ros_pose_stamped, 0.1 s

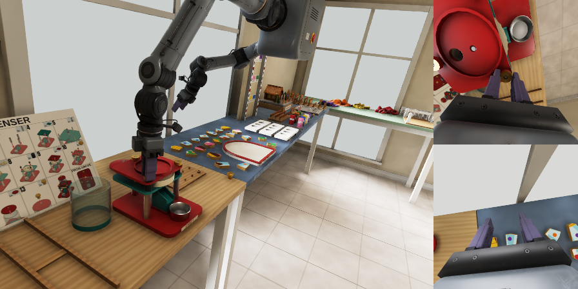R 486 95 198, 55 -3 -84, 1 -100 4, 57. L 118 712 170, 0 0 -100, -87 49 0, 26. Base. Camera -370 1253 550, 43 -83 -35, -86 -50 12
right_pose: {position: {x: 0.4858, y: 0.0951, z: 0.1982}, orientation: {x: 0.958, y: 0.012, z: 0.285, w: 0.018}}
right_gripper: {position: 0.0570}
left_pose: {position: {x: 0.1183, y: 0.7123, z: 0.1705}, orientation: {x: -0.506, y: 0.862, z: 0.001, w: 0.002}}
left_gripper: {position: 0.0255}
base: {forward: 0.0000, left: 0.0000, turn_left: 0.000}

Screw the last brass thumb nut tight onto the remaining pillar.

right_pose: {position: {x: 0.4858, y: 0.0950, z: 0.1983}, orientation: {x: 0.959, y: 0.011, z: 0.284, w: 0.018}}
left_pose: {position: {x: 0.1183, y: 0.7123, z: 0.1705}, orientation: {x: -0.341, y: 0.940, z: 0.001, w: 0.002}}
left_gripper: {position: 0.0119}
base: {forward: 0.0000, left: 0.0001, turn_left: 0.000}
